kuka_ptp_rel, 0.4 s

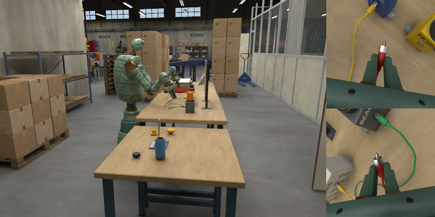R joints 39 -13 42 115 42 -144 57, 479 -390 980, 46 0 -89, -65 -68 -34, 13. L joints 34 -15 -4 106 32 -146 75, 527 188 999, 39 17 -90, 40 -92 0, 13. Torso joints 372. Base. Camera 496 -2598 1406, -5 97 -23, 100 5 -1

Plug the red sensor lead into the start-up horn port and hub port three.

R: PTP_REL {A1 -6.91, A2 -1.47, A3 -17.04, A4 -1.41, A5 -0.99, A6 0.27, A7 1.53}
R: GRIP(0.2)
L: PTP_REL {A1 -3.72, A2 4.22, A3 -4.64, A4 0.07, A5 3.40, A6 6.72, A7 -5.20}
L: GRIP(0.1)
